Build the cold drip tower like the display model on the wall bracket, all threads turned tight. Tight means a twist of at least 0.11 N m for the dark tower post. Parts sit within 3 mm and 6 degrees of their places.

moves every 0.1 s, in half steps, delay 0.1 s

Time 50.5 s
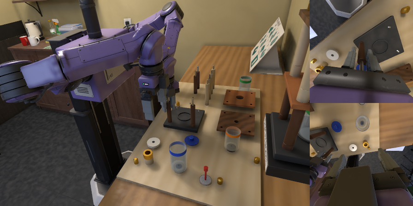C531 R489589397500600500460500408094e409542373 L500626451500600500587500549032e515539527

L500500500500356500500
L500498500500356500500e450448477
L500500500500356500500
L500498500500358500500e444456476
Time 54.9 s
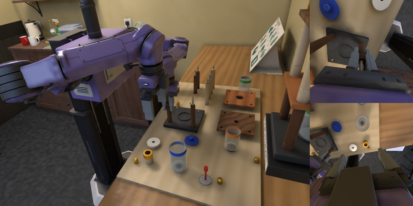C531 R489589397500600500460500408094e409542373 L500626451500600500409500542019e523581531

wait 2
L500498500500500500500
hold
L500498500498500501513
L500496500
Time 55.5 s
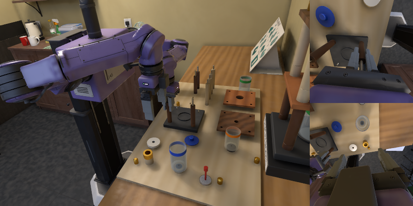C531 R489589397500600500460500408094e409542373 L500626451500600500415500552019e522584531

L499496498499490503500
L497498499501450502500
L497500499501402502500e506464498
L498500501500368500500
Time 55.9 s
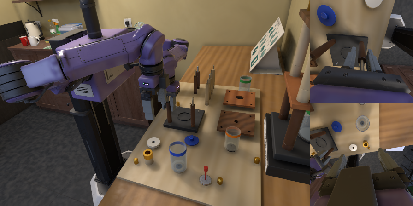C531 R489589398500600500460500408094e409542373 L500626451499600500410500544032e522582531

L499500503500358500500e507454503
L501500502502358499500
L500500500501358502500e503454501
L500500500501356502500
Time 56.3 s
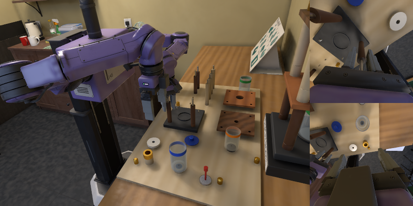C531 R489589397500600500460500408094e409542373 L500626451500600500407500462032e524574532

L500498500500356500500e499454498
L500498500502356499500
L498498501500358500500e494452494
L500500500500356500500
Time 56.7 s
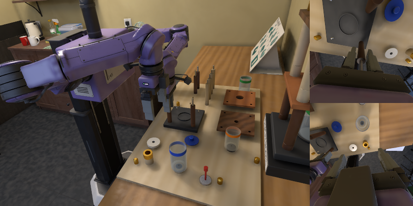C531 R489589397500600500460500408094e409542373 L500626451500600500472500404032e524564532

L500500500501356502500e491448496
L500498500501356502500
L500498500501358502500e486450492
L500498500502358499500
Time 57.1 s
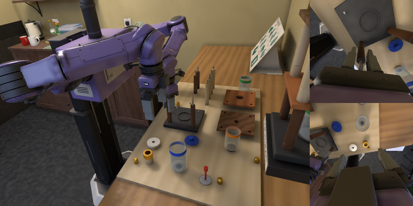C531 R489589397500600500460500408094e409542373 L500626451499600500558500419032e522554531

L500500500502358499500e479448490
L500500500500356500500
L498500501500356500500e474448488
L501498502501356502500
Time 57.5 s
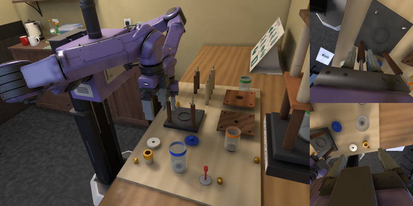C531 R489589397500600500460500408094e409542373 L500626451500600500600500494032e518544529

L501498502501358502500e466448484
L500498500500358500500
L498500501500358500500e457448480
L500500500500356500500
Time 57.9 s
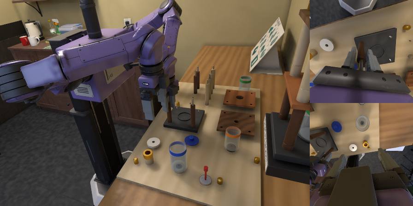C531 R489589397500600500460500408094e409542373 L500626451499600500566501575032e512534526

L500500500501356502500e450454477
L500498500501356502500
L500498500502358499500e443460474
L501498502502358499500
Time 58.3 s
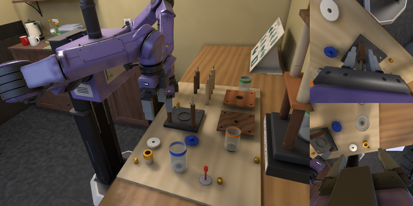C531 R489589397500600500460500408094e409542373 L500626451499600500482500598032e502525522

L501500502502366499500
L501500502500406500500
hold
hold
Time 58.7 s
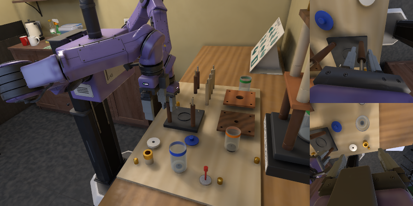C531 R489589397500600500460500408094e409542373 L500626451500600500416500555032e491519517

L500500500
hold
L500500500500500500468
hold
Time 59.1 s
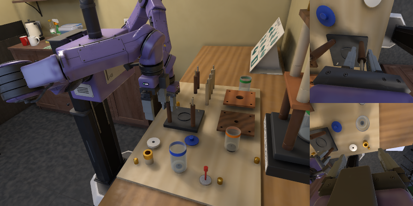C531 R489589397500600500460500408094e409542373 L500626451499600500414500551032e491518516

L500502500500508500500
L500502500500548500500e527514509
L500502500500592500500
L500502500500624500500e561534525
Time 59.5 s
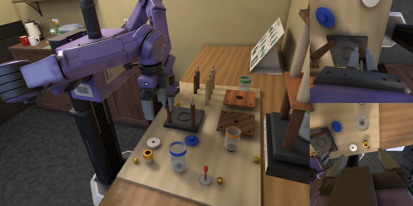C531 R489589397500600500460500408094e409542373 L500626451500600500418500558019e492519517

L500502500500634500500
L500502500500636500500e564544526
L500502500499636503500
L500502500499636503500e558552525
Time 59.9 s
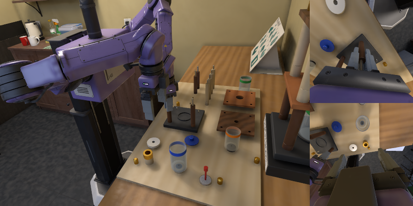C531 R489589397500600500460500408094e409542373 L500626451501600500484500599019e502525521

L499502498501636502500
L499502498500634500500e546556520
L500502500500634500500
L500502500501636502500e541560519
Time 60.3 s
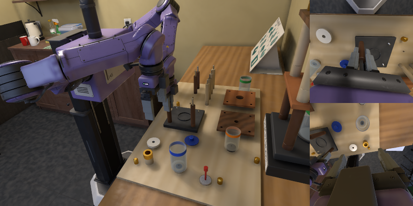C531 R489589398500600500460500408094e409542373 L500626451500600500563500577019e511533525

L499502498501636502500
L499502498501636502500e532558513
L499502498500634500500
L499502498500634500500e525560510
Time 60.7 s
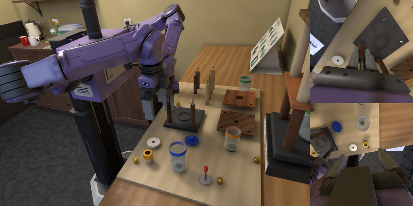C531 R489589398500600500460500408094e409542373 L500626451500600500600500504019e517543528

L499502498498634501500
L499502498498634501500e519560507
L499502498498636501500
L499502498500636500500e512556504
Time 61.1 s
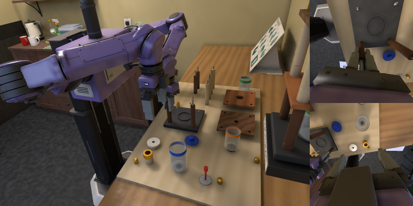C531 R489589398500600500460500408094e409542373 L500626451500600500569500428019e521553530

L499502498500636500500
L499502498501634502500e509554506
L499502498501634502500
L499502498501634502500e505556504
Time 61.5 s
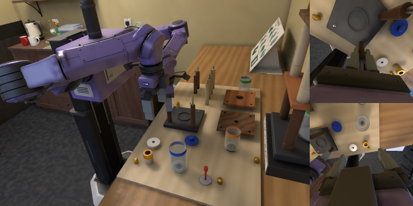C531 R489589398500600500460500408094e409542373 L500626451500600500492500400019e523562531

L499502498501634502500
L499502498501634502500e500552500
L499502498498636501500
L499502498498636501500e497554502
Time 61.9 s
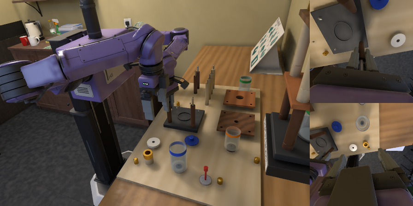C531 R489589398500600500460500408094e409543373 L500626451500600500420500440019e524571531

L499502498500634500500
L499502498500626500500e492554498
L499502498500616500500
L499502498500592500500
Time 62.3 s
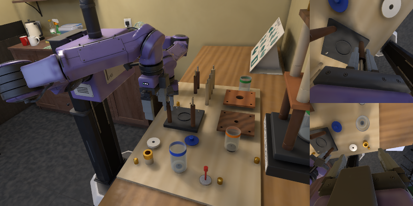C531 R489589398500600500460500408094e409542373 L500626451500600500402500518019e523579531

L499502498500568500500
L500502500500540500500
hold
hold
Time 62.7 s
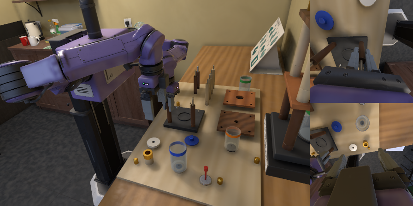C531 R489589397500600500460500408094e409542373 L500626451500600500421500561019e522584531

hold
L500502500500500500523
hold
hold
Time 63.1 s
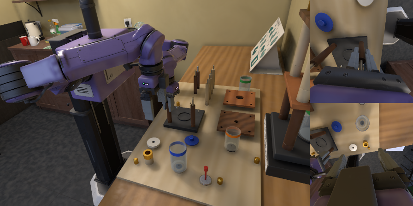C531 R489589397500600500460500408094e409542373 L500626451500600500422500562023e522584531

hold
L498496501
L500474500e502490499
L500448500
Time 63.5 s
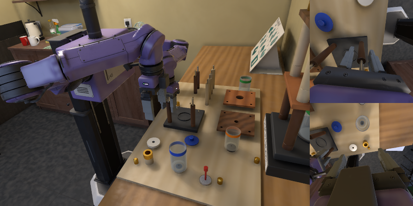C531 R489589397500600500460500408094e409542373 L500626451500600500422500562042e522584531

L500410500
L501384502500496500500
L508376512500480500500e507402507
L517392527501454502500e507406526
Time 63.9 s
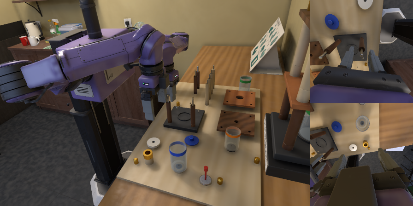C531 R489589397500600500460500408094e409542373 L500609451500600500421501561042e523574530

L531434549501422502500e511426555
L542476566500396500500e513442577
L547506574500380500500e512458590
L547514577500374500500e507462593
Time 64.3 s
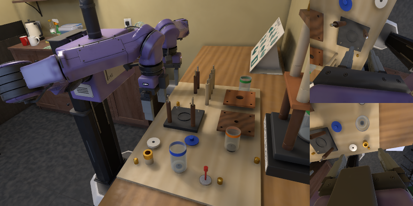C531 R489589397500600500460500408094e409542373 L506599460500600500401500515042e525560539

L548514576501374502500e500466590
L548512576501374502500e495468589
L548512576501374502500e490470585
L548514576502374499500e486474582
